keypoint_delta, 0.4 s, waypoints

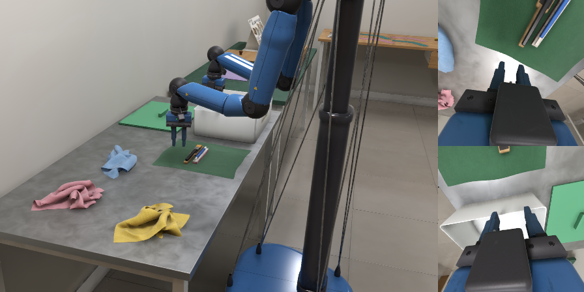R -7 641 2035, -4 100 2, -96 -5 28, 55. L -130 706 1722, 0 100 0, 100 0 -2, 28. Base. Camera 1612, 2 38 92, 100 -4 0

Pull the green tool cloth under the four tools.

R437515453494499502513502497 L474514525502500494493499506 B500500500
